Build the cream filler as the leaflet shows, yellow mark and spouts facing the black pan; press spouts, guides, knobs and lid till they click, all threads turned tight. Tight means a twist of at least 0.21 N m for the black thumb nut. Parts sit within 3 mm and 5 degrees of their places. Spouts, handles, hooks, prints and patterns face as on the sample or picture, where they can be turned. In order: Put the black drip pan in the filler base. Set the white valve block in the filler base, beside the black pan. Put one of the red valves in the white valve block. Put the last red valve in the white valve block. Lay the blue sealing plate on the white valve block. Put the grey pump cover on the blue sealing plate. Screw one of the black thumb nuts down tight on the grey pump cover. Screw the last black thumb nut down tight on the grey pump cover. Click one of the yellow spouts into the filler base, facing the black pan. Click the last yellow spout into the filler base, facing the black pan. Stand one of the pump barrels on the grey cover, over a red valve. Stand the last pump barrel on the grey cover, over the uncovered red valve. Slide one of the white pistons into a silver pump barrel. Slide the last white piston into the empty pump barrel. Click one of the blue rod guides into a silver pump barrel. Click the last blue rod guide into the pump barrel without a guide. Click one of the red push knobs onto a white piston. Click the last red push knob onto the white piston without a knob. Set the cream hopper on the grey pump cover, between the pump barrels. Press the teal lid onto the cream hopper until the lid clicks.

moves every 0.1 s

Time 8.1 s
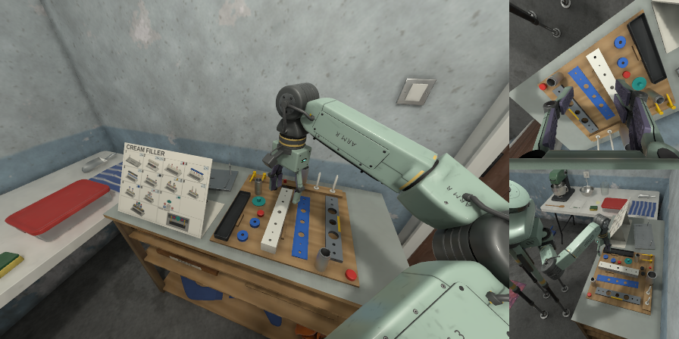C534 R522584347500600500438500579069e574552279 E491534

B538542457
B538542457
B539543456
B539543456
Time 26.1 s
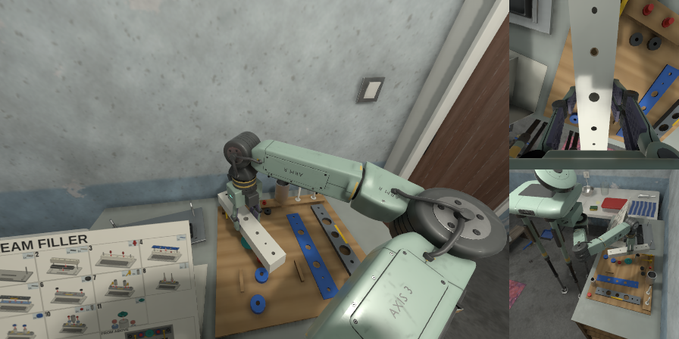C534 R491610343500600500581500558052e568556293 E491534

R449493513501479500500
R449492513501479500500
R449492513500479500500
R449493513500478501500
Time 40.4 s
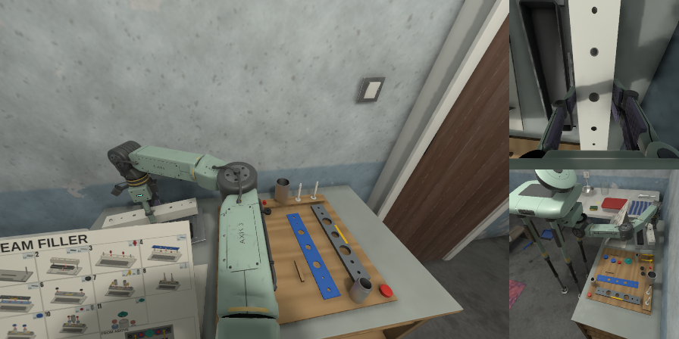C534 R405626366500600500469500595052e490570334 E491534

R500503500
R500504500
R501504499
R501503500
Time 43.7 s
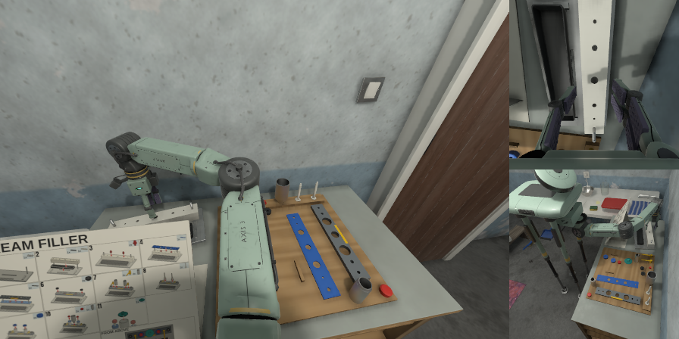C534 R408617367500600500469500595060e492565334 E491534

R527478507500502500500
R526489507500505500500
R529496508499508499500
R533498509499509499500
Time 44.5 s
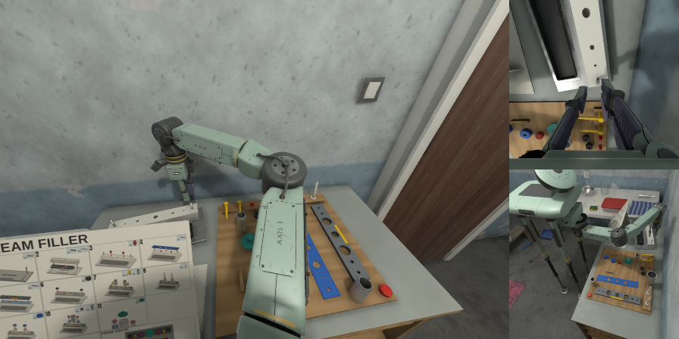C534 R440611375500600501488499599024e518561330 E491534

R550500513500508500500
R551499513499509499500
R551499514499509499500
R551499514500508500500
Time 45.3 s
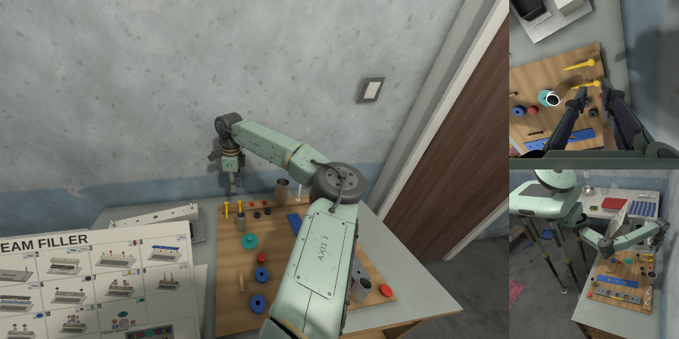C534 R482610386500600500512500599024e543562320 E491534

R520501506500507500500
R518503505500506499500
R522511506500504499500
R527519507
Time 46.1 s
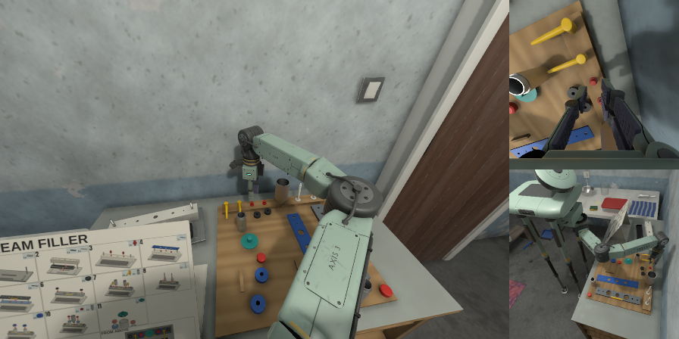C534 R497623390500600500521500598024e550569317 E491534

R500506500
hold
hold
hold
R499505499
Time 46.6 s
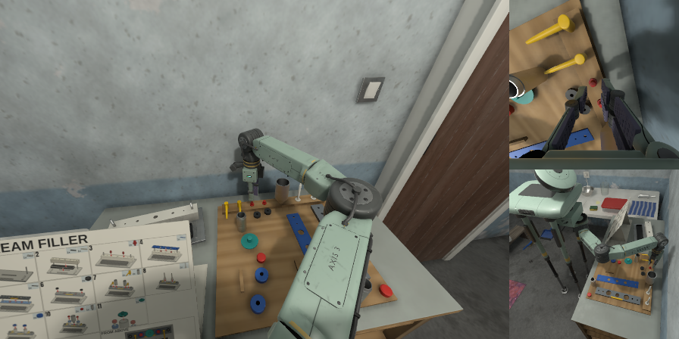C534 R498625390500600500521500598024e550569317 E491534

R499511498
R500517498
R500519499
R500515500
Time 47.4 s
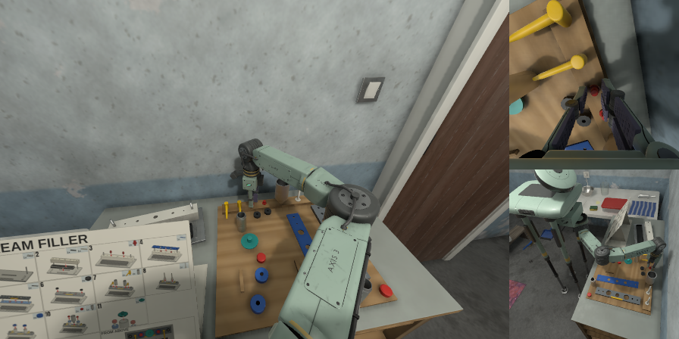C534 R497634389500600500521500598024e551574317 E491534

hold
hold
hold
hold
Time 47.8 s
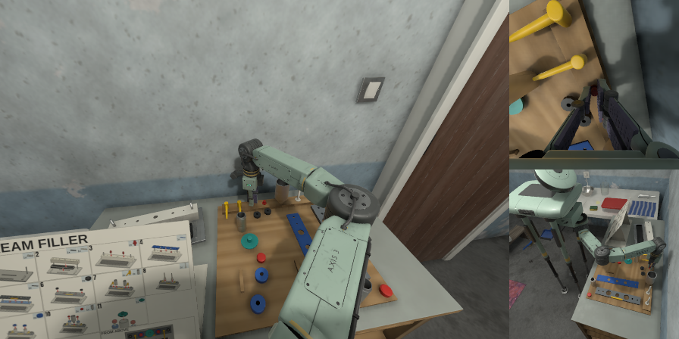C534 R497635389500600500521500598010e551574317 E491534

hold
R500500500500500500497
hold
hold
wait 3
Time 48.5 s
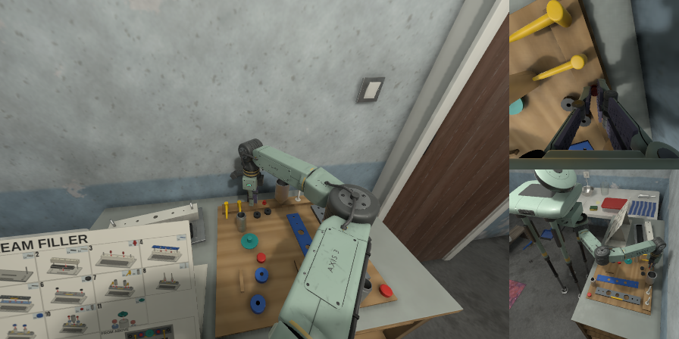C534 R497635389500600500521500598009e551574317 E491534

R500492500
R500483500
R496469499
R490461497e494484501
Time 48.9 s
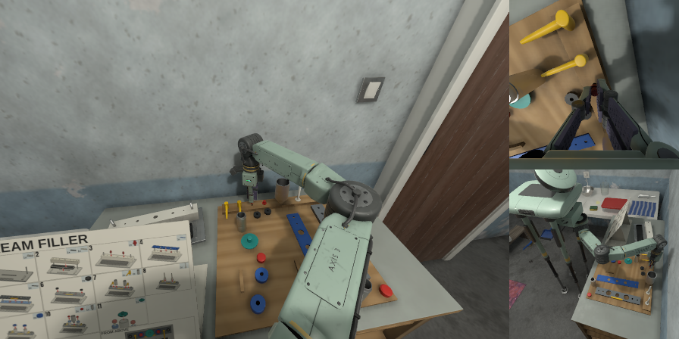C534 R497627389500600500521500598009e550570317 E491534

R483463496
R476472494500499500500
R476483494500497500500
R479491495500495500500
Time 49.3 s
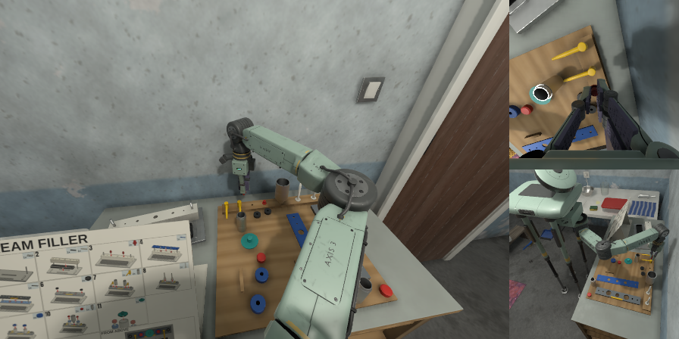C534 R488614387500600500519500598009e546564318 E491534

R480495495500493500500
R476497494500491500500
R467498492500491500500
R460497490499491501500
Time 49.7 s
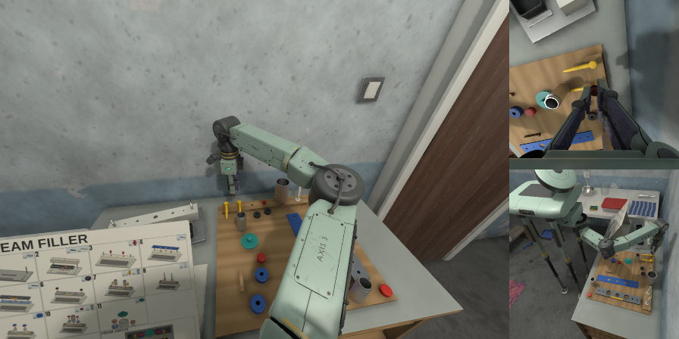C534 R476613384500600500507500600009e541563321 E491534

R454497489499491501500
R451497488500491500500
R451497488501491500500
R449496487500490500500
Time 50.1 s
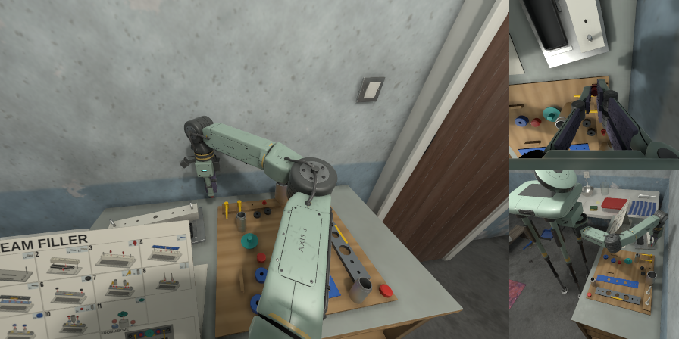C534 R458612380500600500495500600009e529562327 E491534

R450496488500490500500
R453497488500490501500
R459498490500492501500
R466498492500493500500
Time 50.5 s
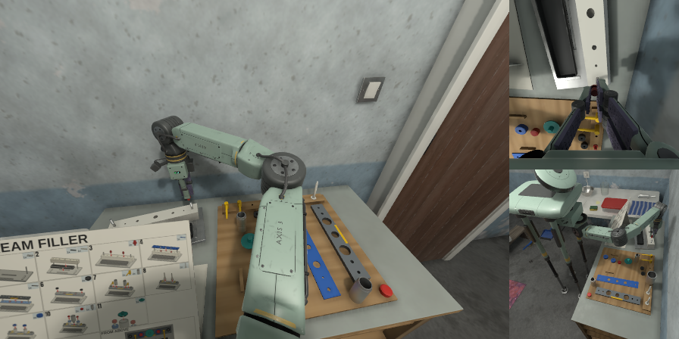C534 R437610375500600500480500598009e514561331 E491534

R475498494500493500500
R483500495500493500500
R483504496500495501500
R480510495
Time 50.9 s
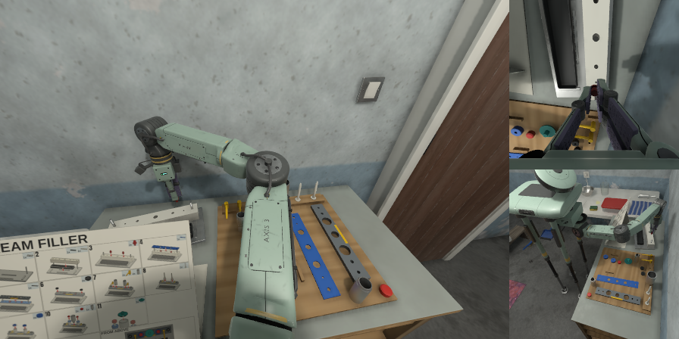C534 R427610372500600500470500595009e506562332 E491534

R482518495
R488524497
R494522499
R498514500
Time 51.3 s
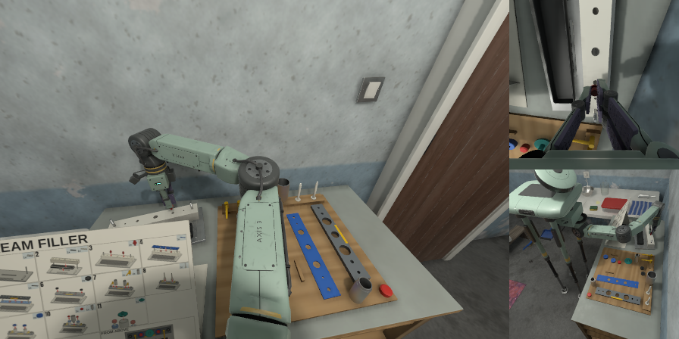C534 R420618370500600500469500595009e502566334 E491534

R500506500
hold
hold
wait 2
R500501500
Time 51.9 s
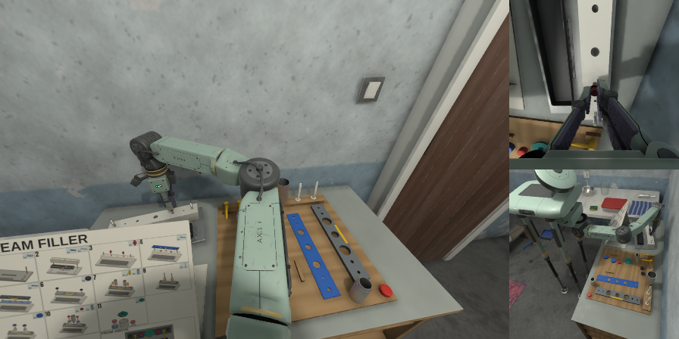C534 R420621370500600500469500595009e503567334 E491534

hold
R500502501
R500503501
R499504500
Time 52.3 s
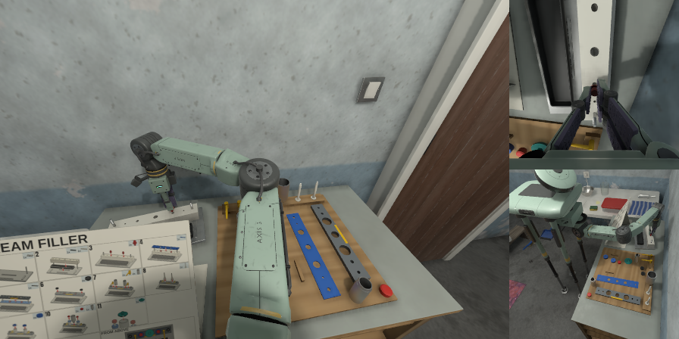C534 R420621371499600500469500595009e502567334 E491534

R500504500
R500504500
R500505500
R500505500
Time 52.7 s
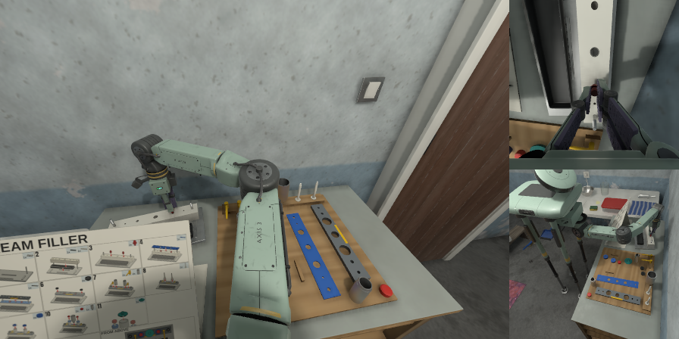C534 R420623371500600500469500595009e502568334 E491534

R500505500
R500505500
R500505500
R500505500
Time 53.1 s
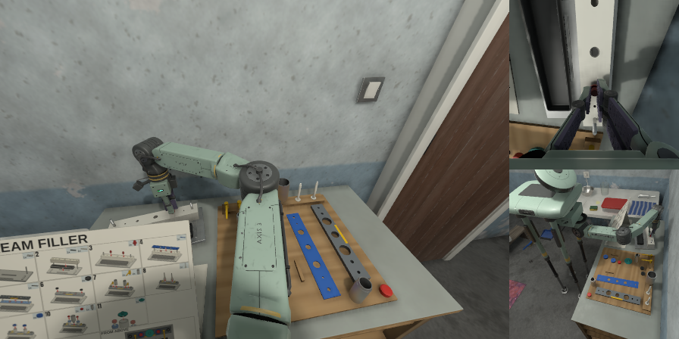C534 R420625371500600500469500595009e503569334 E491534

R500504500
hold
hold
R500500500500499499500
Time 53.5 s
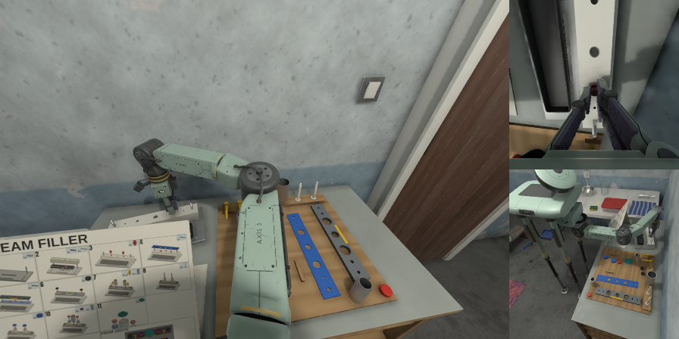C534 R420627371500600500469500595009e503570334 E491534

hold
hold
R500500500500500500511
hold
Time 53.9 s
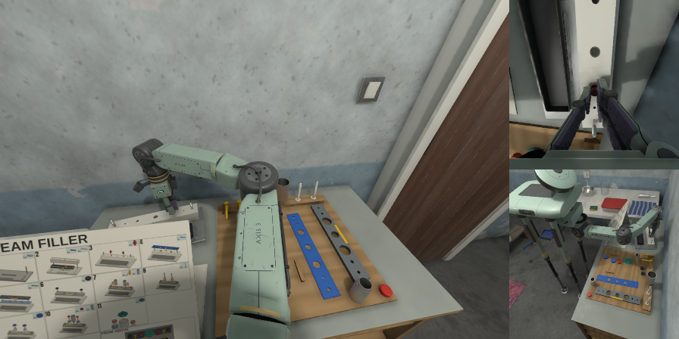C534 R420627371500600500469500595010e502570334 E491534

hold
hold
hold
hold
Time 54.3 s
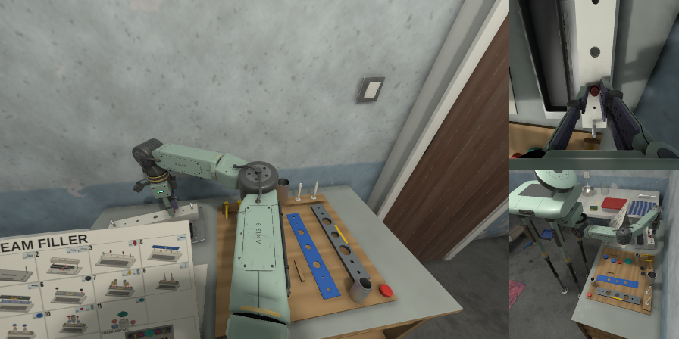C534 R420627371500600500469500595020e502570334 E491534

R500492500
R502483500
R508474501
R514472502500502500504
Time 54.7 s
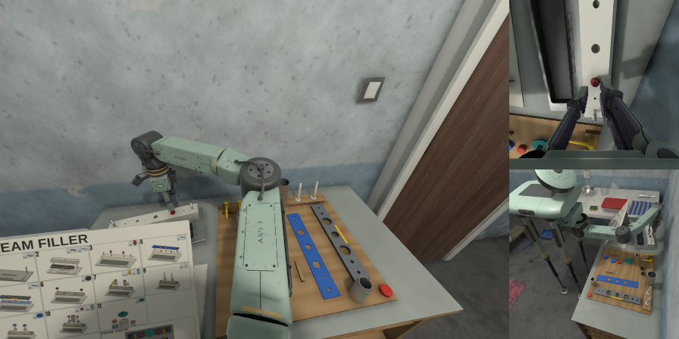C534 R421620371500600500469500595020e503566334 E491534

R515480502500507500500
R513492501500513500500
R513499501500520500500
R514500501500525500500
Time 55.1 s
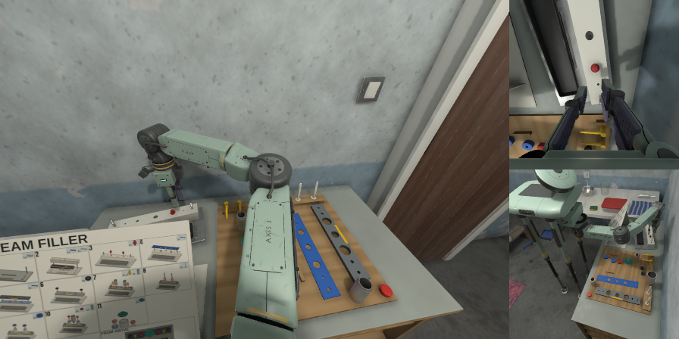C534 R428615371500600500492500600024e509563332 E491534

R522500503500530500500
R530500504500532500500
R536501505500535500500
R538501505500538500500
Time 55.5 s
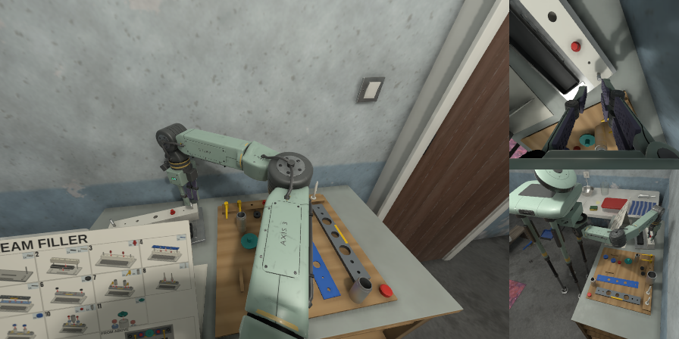C534 R442615373500600500541500591024e519561330 E491534

R537501505499538500500e530498490
R538501506499539500500e528498490
R537501507500537500500e525496489
R538501508500538499500e524495488
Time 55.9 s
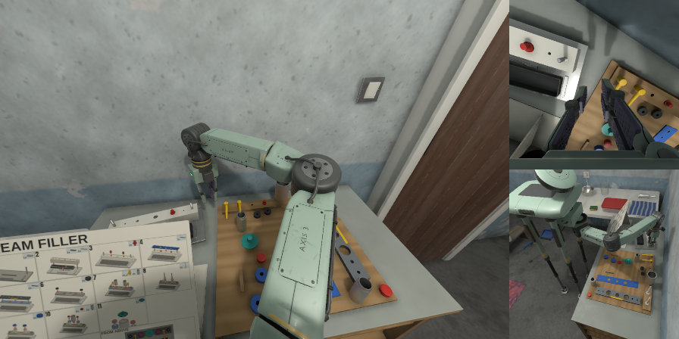C534 R456616375500600500581500559024e532559325 E491534

R537501508500538499500
R537501508500539500500
R537501509500538500500
R537501510500537500500
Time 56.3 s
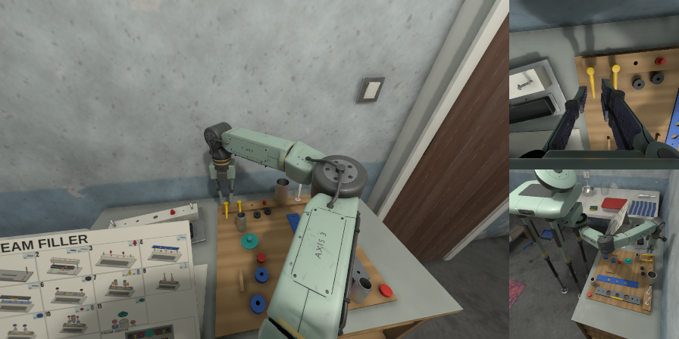C534 R475616379500600500600500498024e541557319 E491534

R538501511500538500500
R537502511500539500500
R536501511500538500500
R536501511500537500500
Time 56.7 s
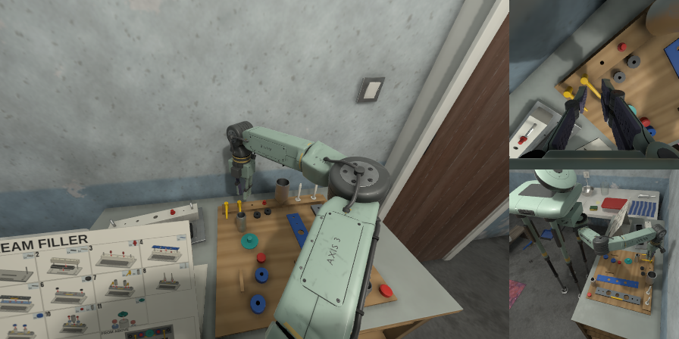C534 R489617384499600500586501449024e547555314 E491534

R537501512500538499500
R533501512500536500500
R526501510500531500500
R519501507500525500500
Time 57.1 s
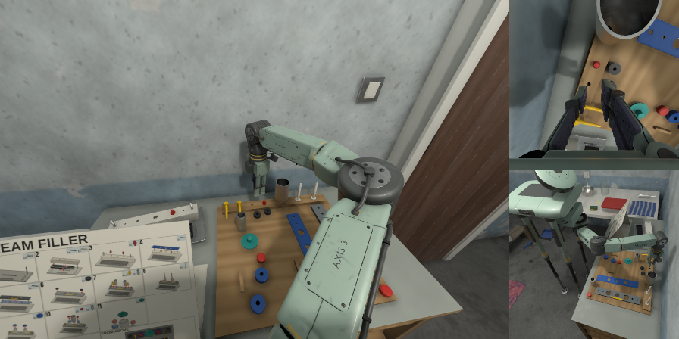C534 R504617389500600500544500410024e551554311 E491534

R513501505500522499500
R510502504500519499500
R511509504500511500500
R513517505500503500500
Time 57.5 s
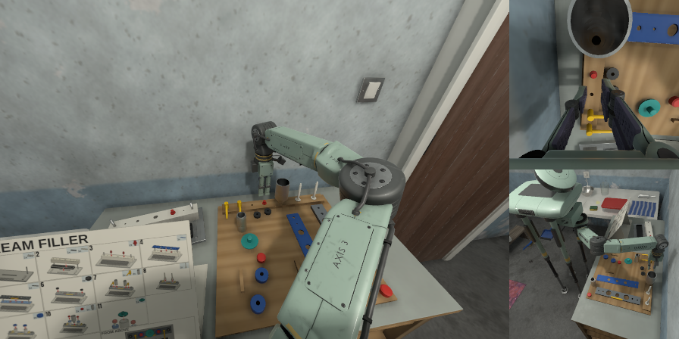C534 R509620391500600500523500403024e551554311 E491534

R510519504
R503514501
R500507499
hold
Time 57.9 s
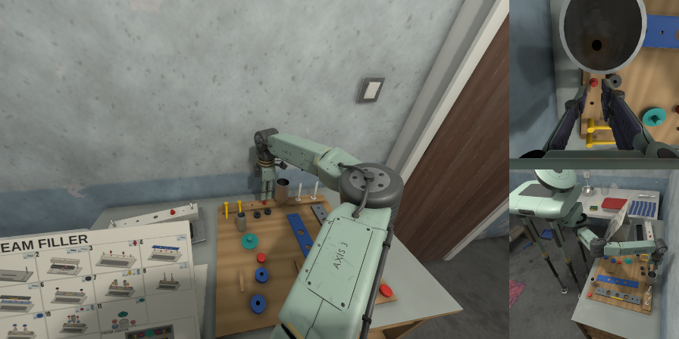C534 R511625391500600500523500403024e552557311 E491534

hold
R500505501
R500511501
R500518500
R499520500
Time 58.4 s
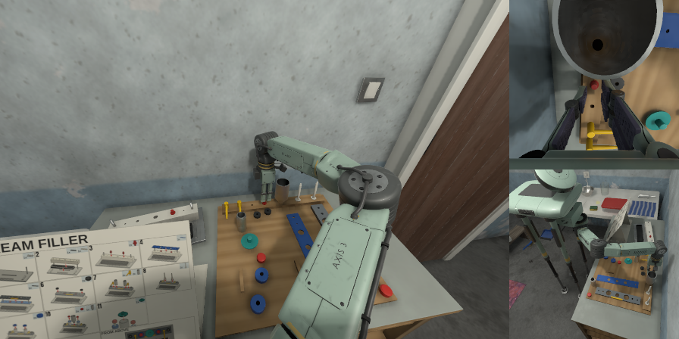C534 R511629391500600500523500403024e553559312 E491534

R500516500
R500510500
R500504500
R500501500
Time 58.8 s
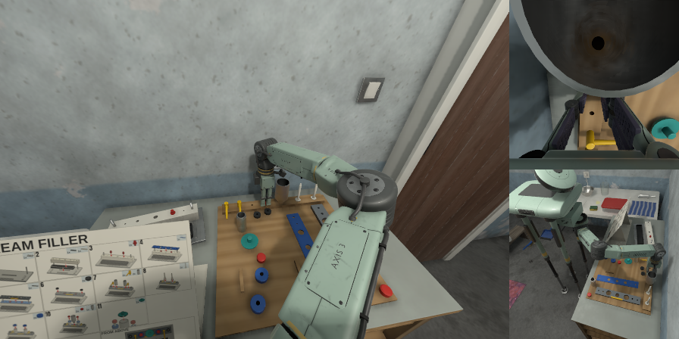C534 R511634391500600500523500403024e553561312 E491534

R500500500500500500483
hold
hold
hold
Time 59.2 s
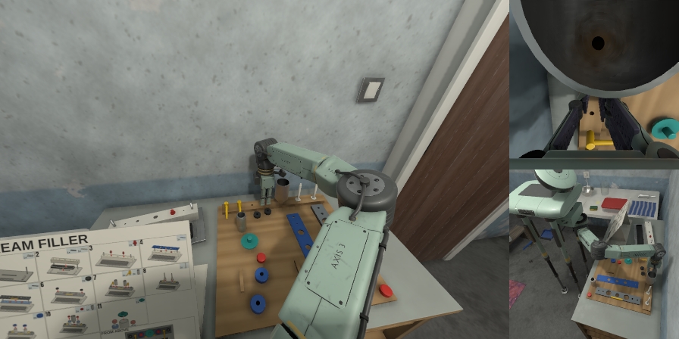C534 R511634391500600500523500403015e553561312 E491534

hold
hold
hold
R500500500500500500497
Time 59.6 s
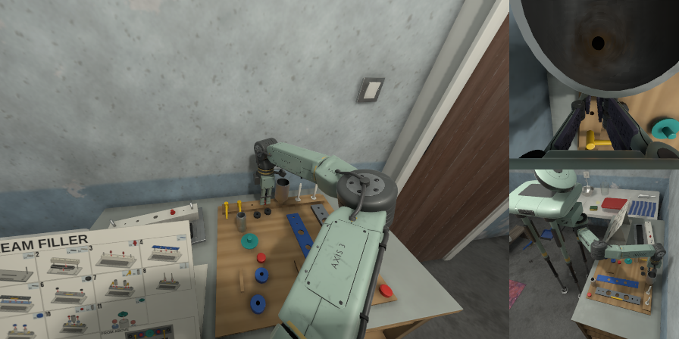C534 R511634391500600500523500403009e553561312 E491534

hold
hold
hold
hold
R500492500
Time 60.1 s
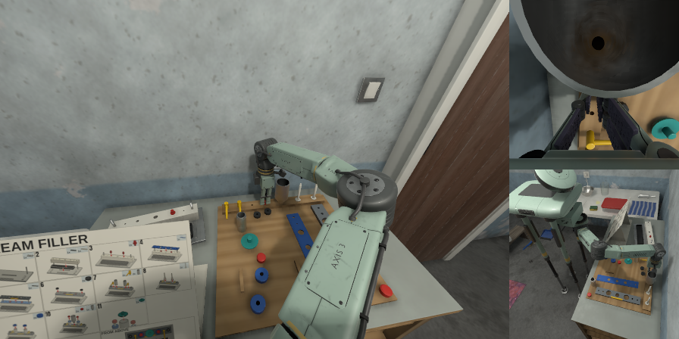C534 R511634391500600500523500403009e553561312 E491534

R499481500
R495466498
R487458497
R472461493e489484502
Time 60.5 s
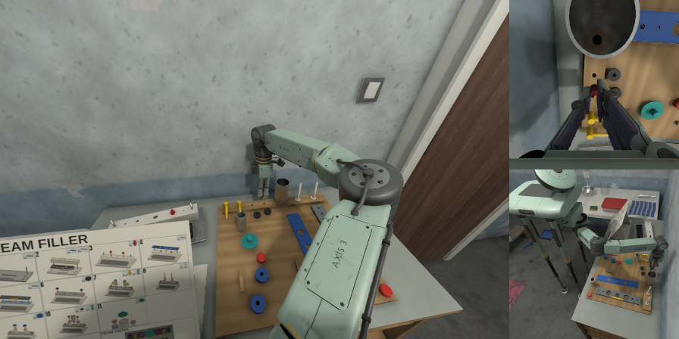C534 R507619390500600500523500403009e551555311 E491534

R459471489e488497508
R451484487499499500500e486502511
R448494487500498500500
R446498487
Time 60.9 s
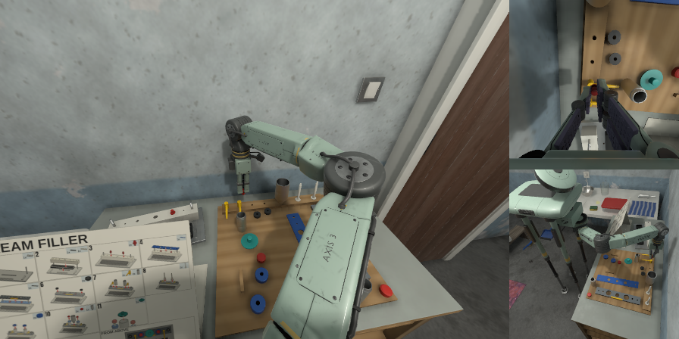C534 R488613386500600500524500403009e545553315 E491534

R445497486500499500500
R447497487499499500500e476504515
R446498486499498501500e475512518
R448499487e473508516
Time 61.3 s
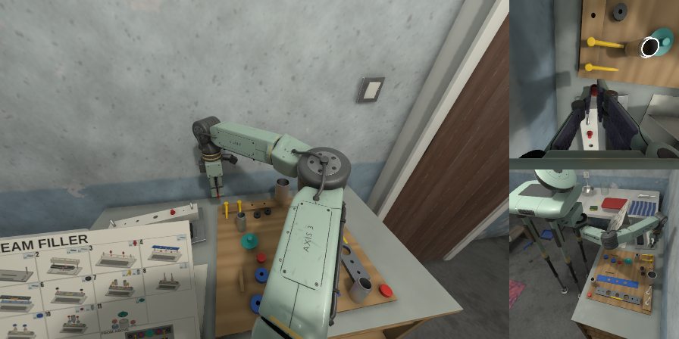C534 R462612379500600500527500404009e534554322 E491534

R448498487e469501513
R447497486500499500500
R446498486
R448498487500499500500
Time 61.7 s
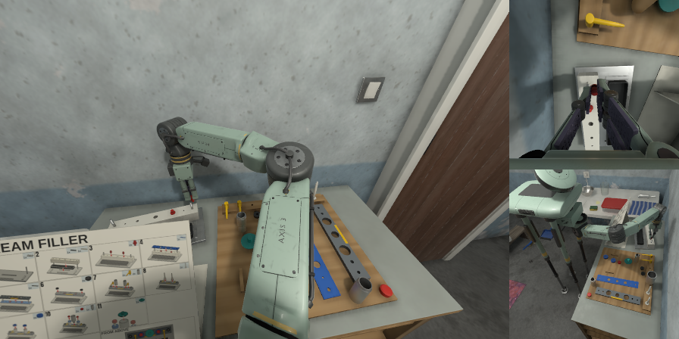C534 R438611373501600499528499404009e518554328 E491534

R447498486
R446497486501499501500
R446497487501498501500
R446497487
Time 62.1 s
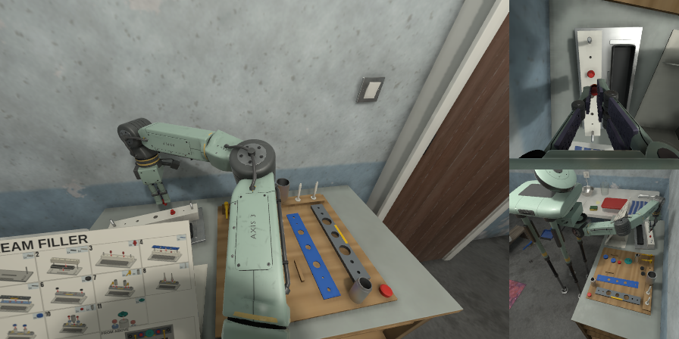C534 R415610368500600500530500405009e499553330 E491534

R447499486500499500500
R450502487500499500500
R454507488
R466517491501499501500
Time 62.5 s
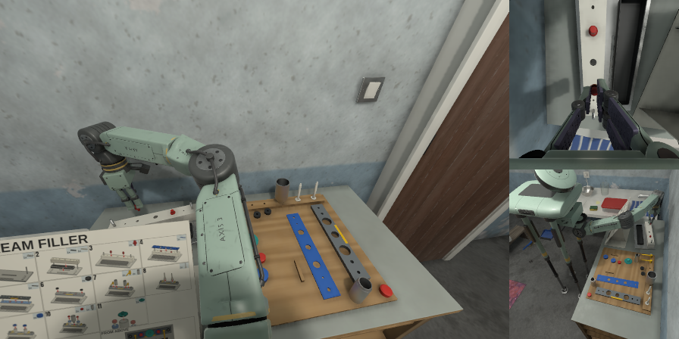C534 R394612362501600499531499405009e479556329 E491534

R480525495
R493522499
R498515500
R500507500
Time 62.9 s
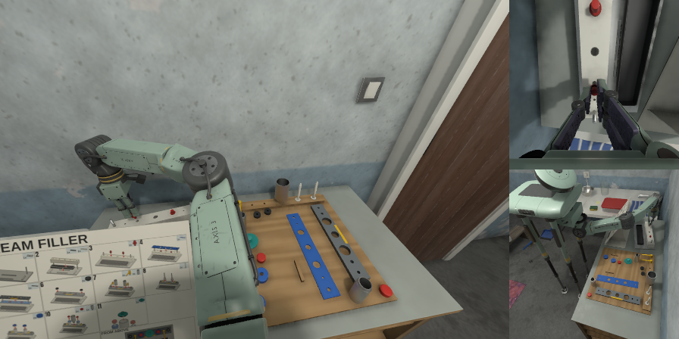C534 R390620361500600500531500405009e475560330 E491534

hold
R501500500
hold
hold
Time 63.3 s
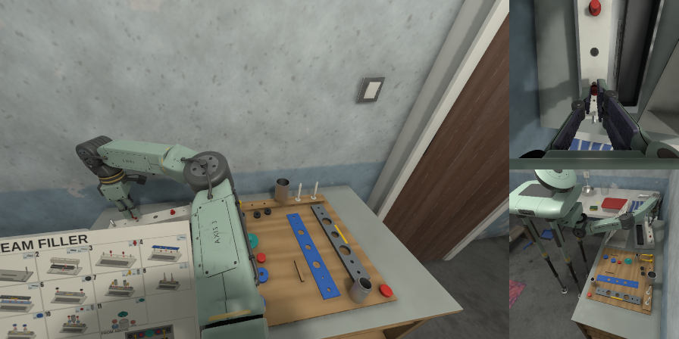C534 R390620361500600500531500405009e475560330 E491534

R500502500
R499504500
R499505501
R500505501
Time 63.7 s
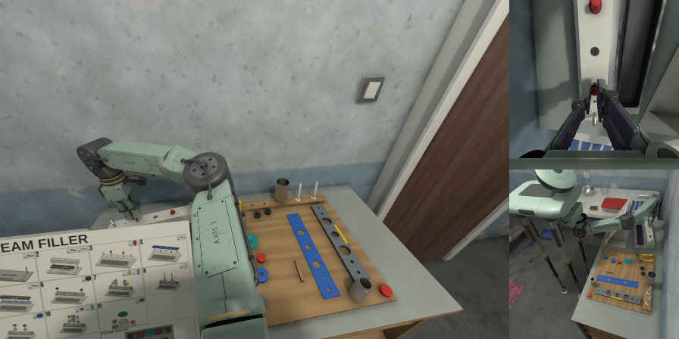C534 R390622361500600500531500405009e475561330 E491534

R500505500
R500505500
R500505500
R500505500
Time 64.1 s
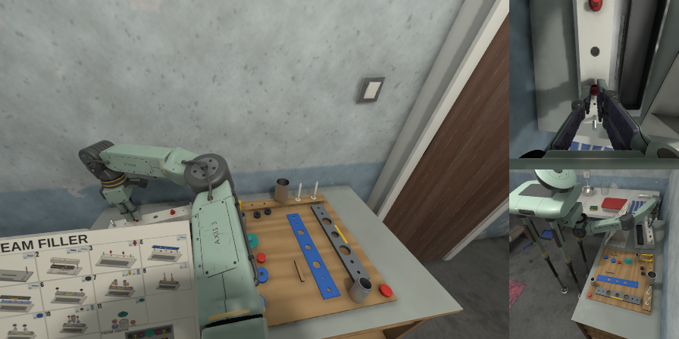C534 R390624361500600500531500405009e475562330 E491534

R500505500
R500505500
R500505500
R500505500
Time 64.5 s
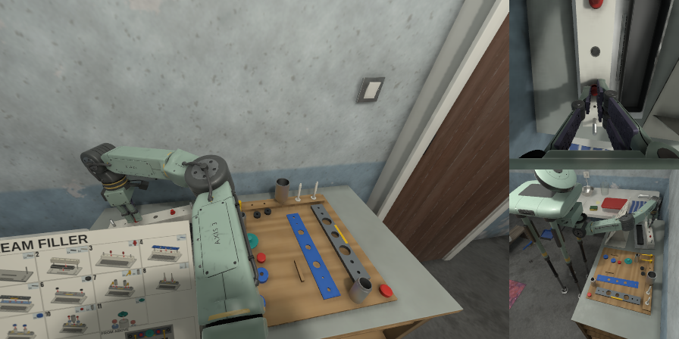C534 R390626361500600500531500405009e475563330 E491534

hold
hold
R500501500500500500511
hold
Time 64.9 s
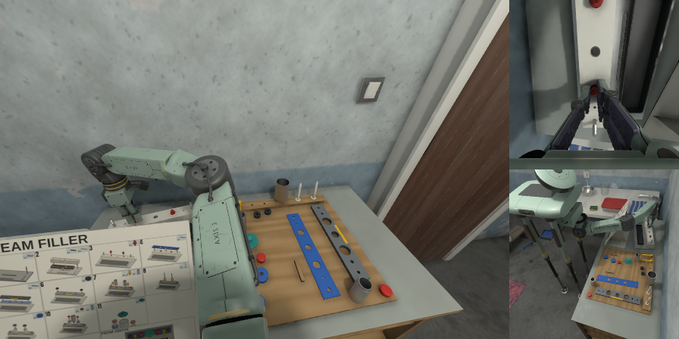C534 R390627361500600500531500405013e475563331 E491534

hold
hold
hold
hold
R500491499
